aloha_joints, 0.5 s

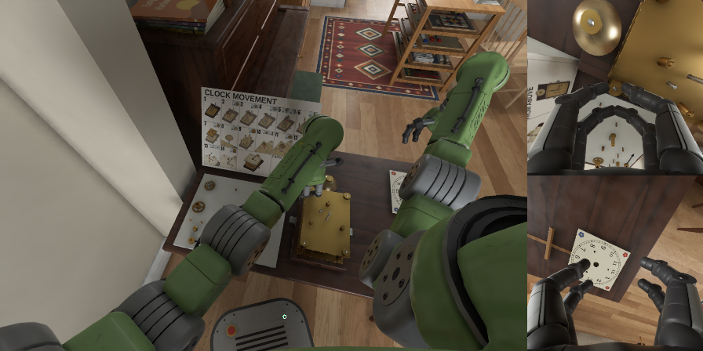R joints 46 28 62 19 55 -142 9, 462 -594 204, 0 0 -100, 100 0 0, 69, tips 18 -43 146, 18 43 147, -18 43 147, -18 -43 147. L joints -50 30 46 24 43 -124 92, 448 -233 113, 0 1 -100, -100 2 0, 14, tips 19 15 145, 18 -15 145, -18 -5 142, -18 5 142. Torso joints 693. Base. Camera 104 -19 749, 55 -12 -82, -21 -98 0
[-0.864, 0.531, 0.800, 0.412, 0.757, -2.171, 1.603, 0.11, 0.019, 0.015, 0.145, 0.018, -0.015, 0.145, -0.018, -0.005, 0.142, -0.018, 0.005, 0.142, 0.805, 0.491, 1.088, 0.338, 0.965, -2.472, 0.158, 0.55, 0.018, -0.043, 0.146, 0.018, 0.043, 0.147, -0.018, 0.043, 0.147, -0.018, -0.043, 0.147, 0.693, 0.000, 0.000, 0.000]

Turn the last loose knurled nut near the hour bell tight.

[-0.854, 0.663, 0.580, 0.525, 0.780, -2.200, 0.489, 0.00, 0.018, -0.002, 0.138, 0.018, 0.010, 0.134, -0.018, 0.009, 0.135, -0.018, -0.008, 0.135, 0.806, 0.499, 1.111, 0.304, 0.961, -2.467, 0.154, 0.55, 0.018, -0.043, 0.146, 0.018, 0.043, 0.147, -0.018, 0.043, 0.147, -0.018, -0.044, 0.147, 0.688, 0.000, 0.000, 0.000]
